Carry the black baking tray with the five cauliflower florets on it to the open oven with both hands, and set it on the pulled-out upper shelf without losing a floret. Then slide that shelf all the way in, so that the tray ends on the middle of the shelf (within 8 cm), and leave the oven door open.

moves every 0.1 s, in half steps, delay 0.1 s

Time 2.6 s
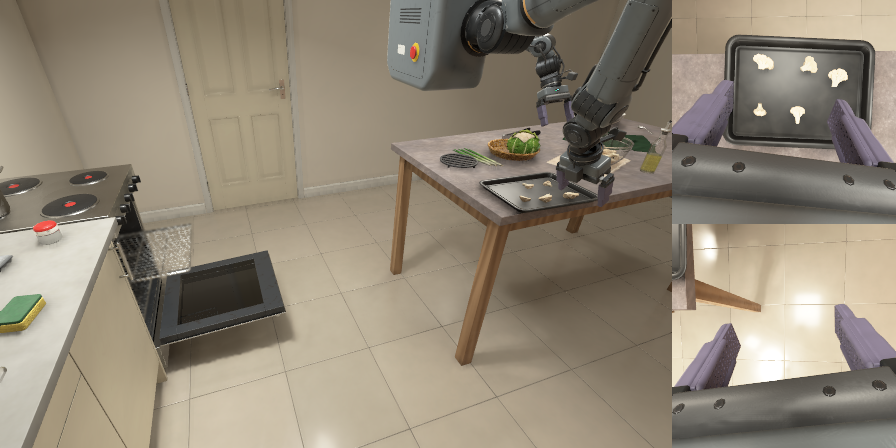C531 R660605459542588524547502412094e622477407 L707592583516584449402510485094e631512654

R537514539500500494460 L491510516490482492460
R552504558500500490500 L489510518486474489500
R565500573500500488500 L489512520484464489500
R575498583501502486460 L489512524482456489460
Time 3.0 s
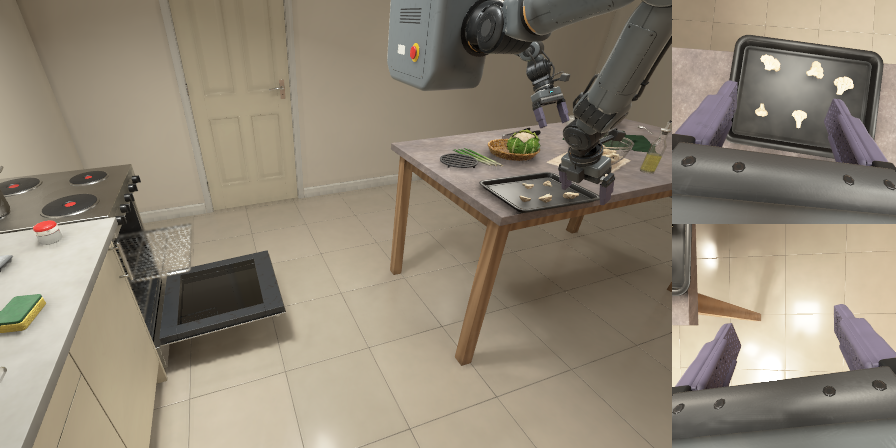C531 R668607467546585524547500412086e623487404 L705594586528580446405514472080e624516661

R577496587501506486467 L489512524482452491472
R575498589500508488500 L489510524482450495500
R575498589500508490500 L489512524484448499500
R571498593502508490500 L491512524486446501500
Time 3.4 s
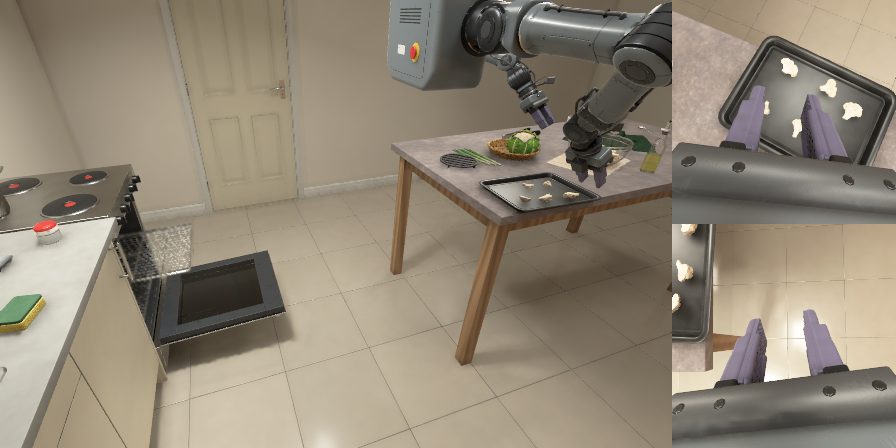C531 R687607488556580523543496410038e625527403 L703597592553570452426512434038e609526671

R566498595502510492500 L491512524488444504500
R562500594502510494500 L489512526490444506500
R558500598502512496500 L489512526494444508500
R552500598502512500500 L489514524494442510500e514510489
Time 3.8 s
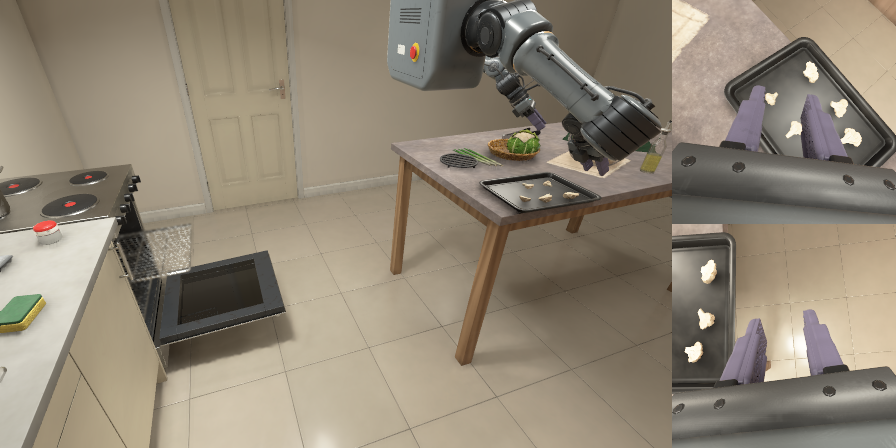C531 R702607508562576519535495407038e635557422 L700600597567569473460503408038e605531672

R544498602502510502500 L487514524496442512500
R536498601502510504500 L487514526497442516500
R525498593504508506500 L485512521499446516500
R517494581504504508500 L487510520501454514500
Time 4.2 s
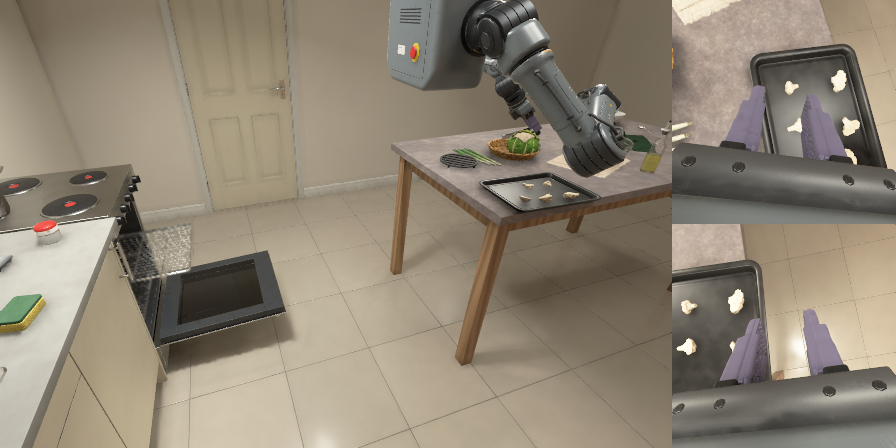C531 R710606528562577516529497404038e643570443 L698603602567574497498498400038e610533669

R508490558502502506500 L489508514502466512500
R502488540502502504500 L494506510502476508500
R499494518 L496504504
hold
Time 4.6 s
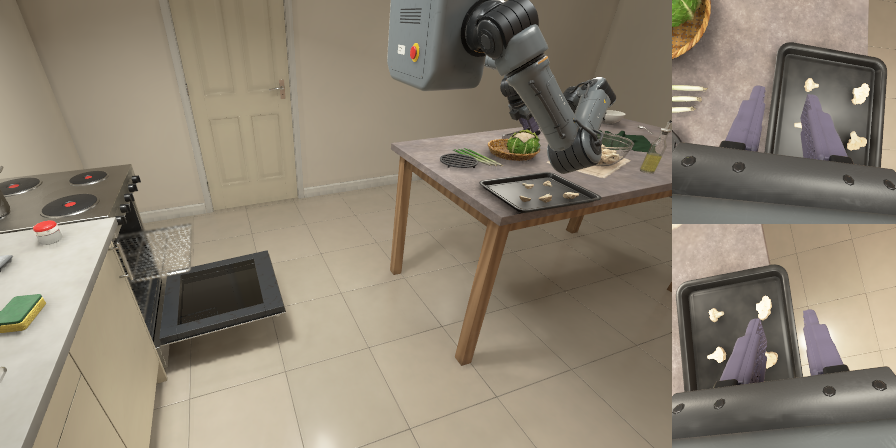C531 R712604543558580516526500404038e646576463 L695604605559579515526499403038e619537661

L500500502502500502500
hold
hold
L500502498
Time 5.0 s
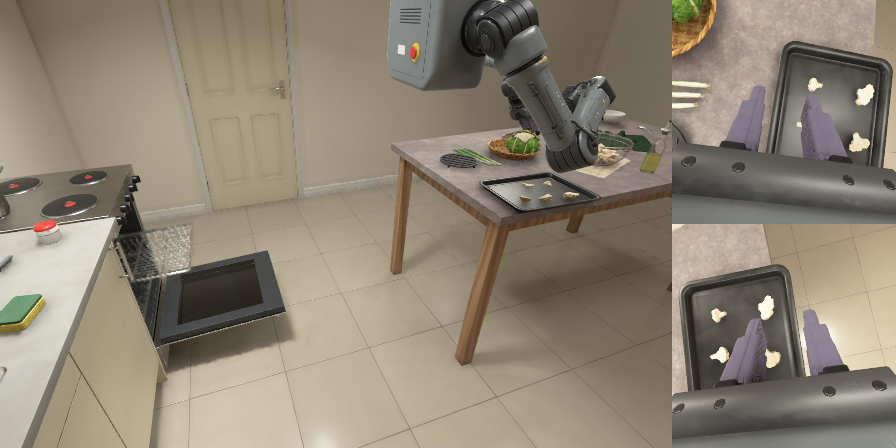C531 R712604542558580516526500403038e646576463 L695604606558580516526500403038e619536660

R500510500e500510502 L500510498e502508500
R500526500e500526502 L500526500e500524500
R500540500e500538500 L498540500e498540500
R500548500e502538492 L498548500e498544500
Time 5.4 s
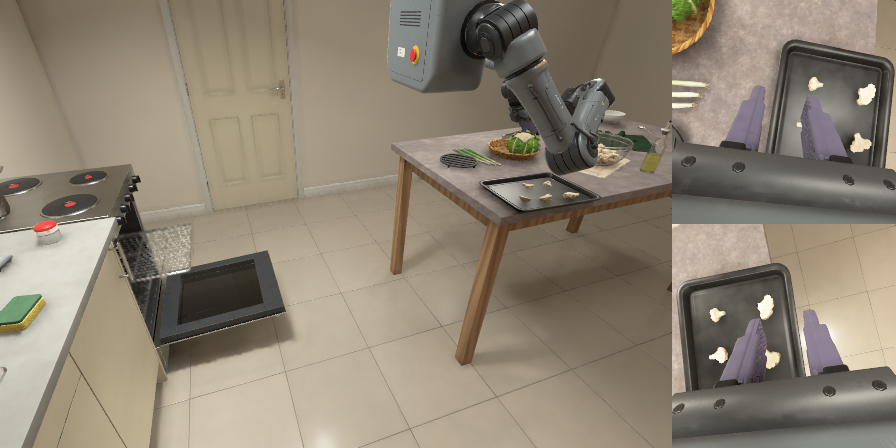C531 R712608542558580516526500403038e646581463 L695608605558580516526500403038e619541660

R500550500e504536490 L500550500e498544500
R500544498e502540498 L502544500e500542500
R500530500e495550516 L500532500e502538500
R500514502e495532516
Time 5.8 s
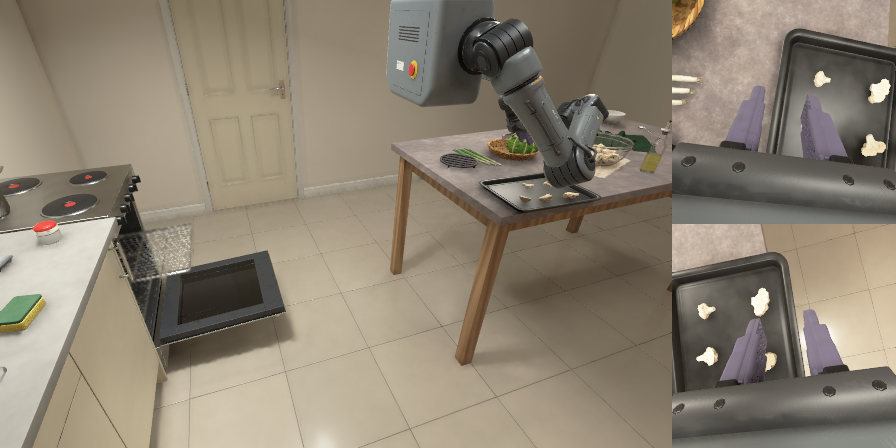C531 R712618542558580516526500403038e646587462 L695618605558580516526500404038e619549660

Re498508506
hold
hold
hold
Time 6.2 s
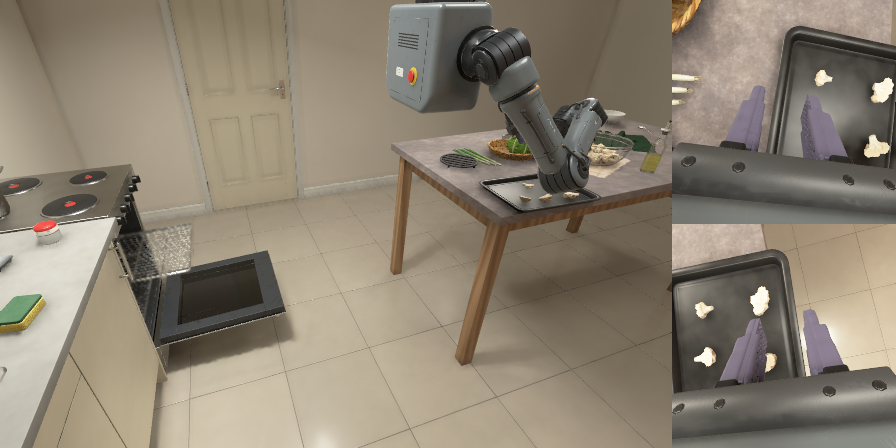C531 R713619543558580516526500403038e646592464 L695619605558580516526500403038e619551660

R498516500 L498518500
R496534498 L498536498
R494554494500500502500 L494556496
R492568494 L492568494498500500500
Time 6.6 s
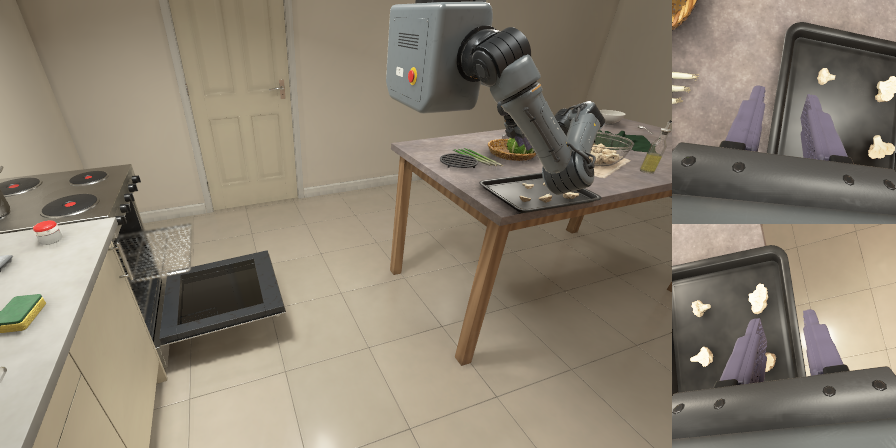C531 R712625542558580516526500403038e648588457 L695625605558580516526500403038e618554660

R490574494 L492574496
R490570492 L492570496
R494552494 L494552496
R496534498500500500500 L496534498
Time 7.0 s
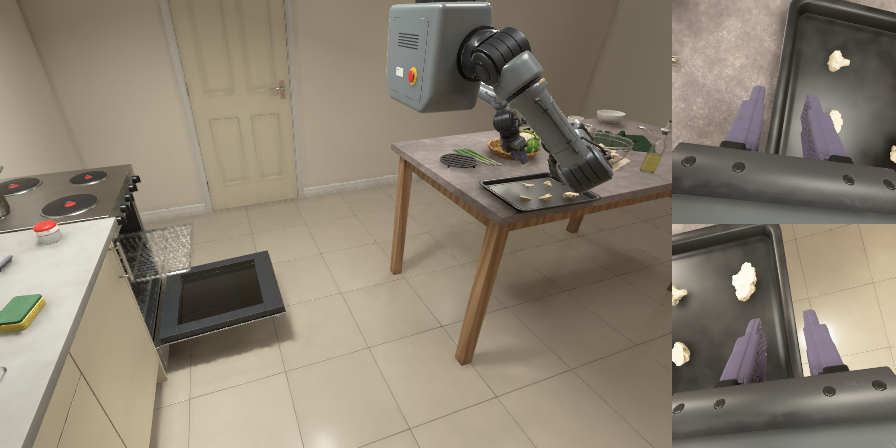C531 R710640541558580515526500403038e650583450 L693640604558580516526500404038e616559659

R498516500 L500516498
L500504500
hold
hold
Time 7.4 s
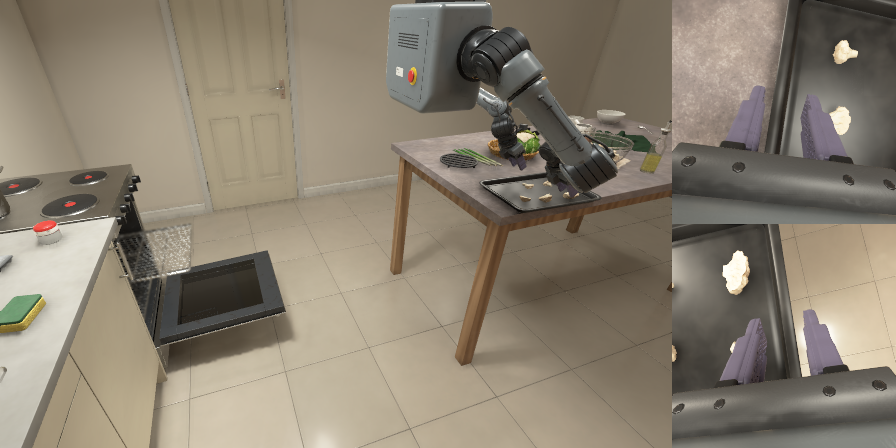C531 R710643540558580516526500403038e650582450 L693643604558580516526500403038e616560658

hold
hold
hold
R498500502
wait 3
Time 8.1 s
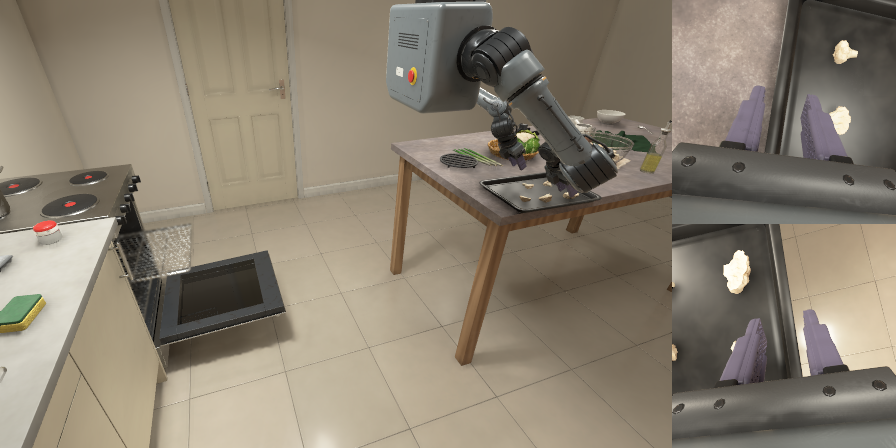C531 R709643541558580516526500403038e650583450 L693643604558580516526500403038e616559658

R502518500 L500518500
R502536500 L500534500
R500544500 L500544500500502500500
R502544498500500498500 L500546500
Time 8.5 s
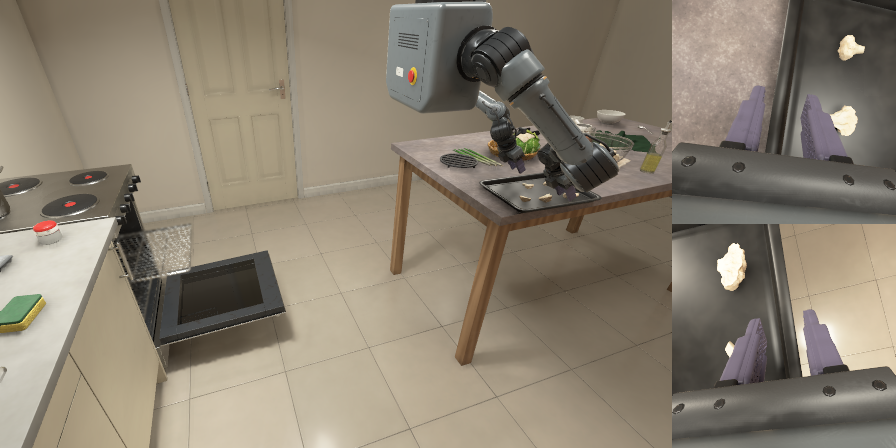C531 R710650541558580515526500403038e651582450 L693649604558580515526500403038e617561657

R502540500 L500542498
R500534500 L500534498
R500520500 L500518502
hold
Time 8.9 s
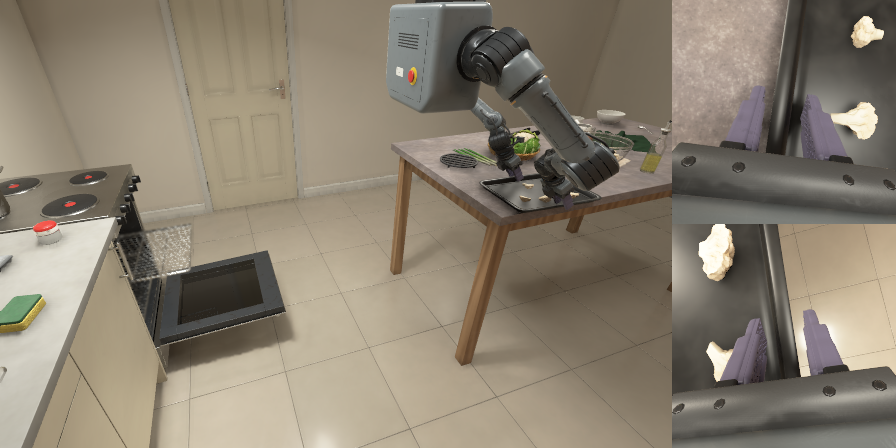C531 R710657541558580515526500403038e652582452 L693657604558580515525500403038e617563655

L500500500
R500500500500502500462 L500500498500500500462
R500500500
R500500500500500500500
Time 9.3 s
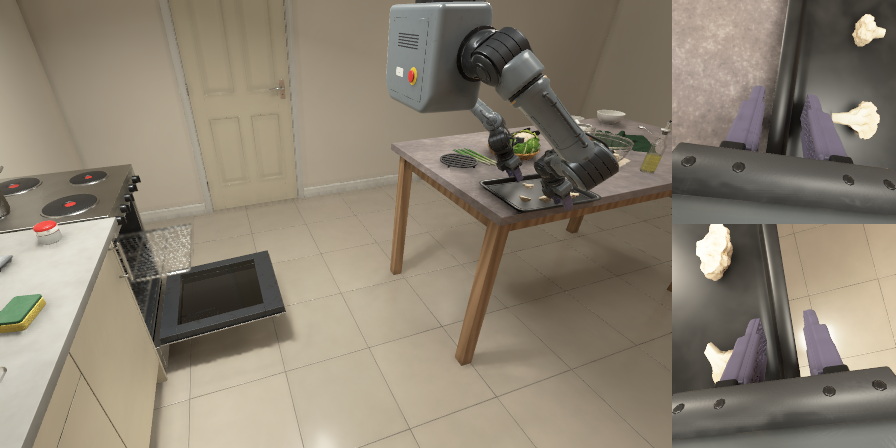C531 R710657541558580515525500403033e652582452 L693657604558580515525500403038e618563655

hold
hold
hold
hold
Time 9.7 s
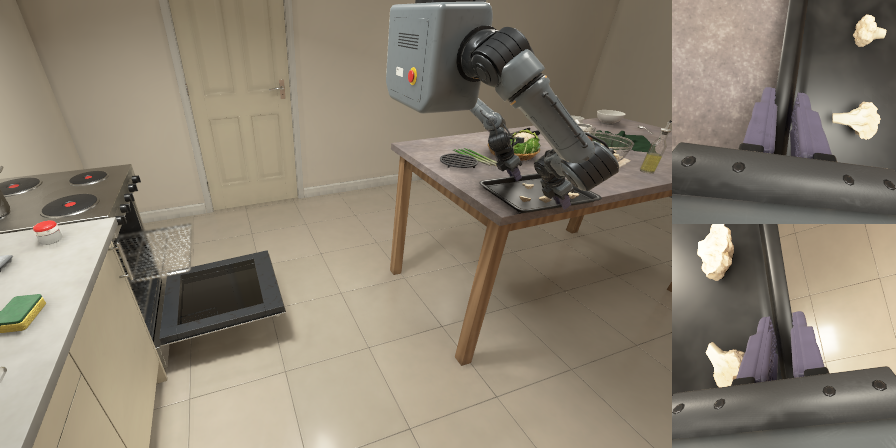C531 R710657541558580516525501403019e652582452 L693657604558580515526499403019e617563655

L500500500
hold
hold
R500486500 L500486500
R500468500 L500468500
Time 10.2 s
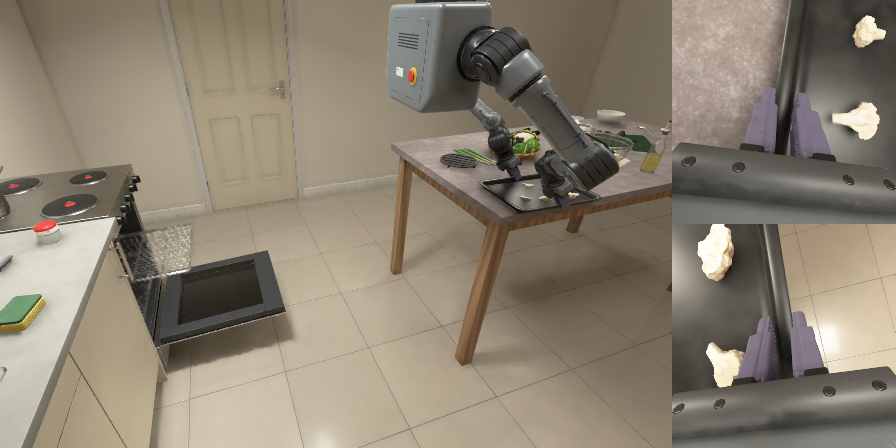C531 R710657541558580516525501403019e651582451 L693656604558580514526498403019e617563656

R502450502 L502450500
R498440500 L500442500e502480510
R484440497 L484442495
R466446493 L468446491
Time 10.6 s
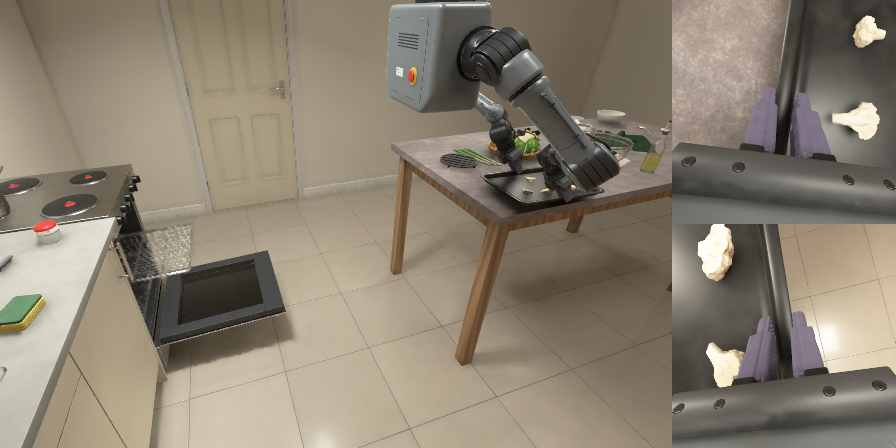C531 R709646540558580516525501403019e650582449 L692646603558580514526498403019e616559659

R446458488 L448458486
R433468485 L435468482
R427478485 L425478481
R425484485 L425484481
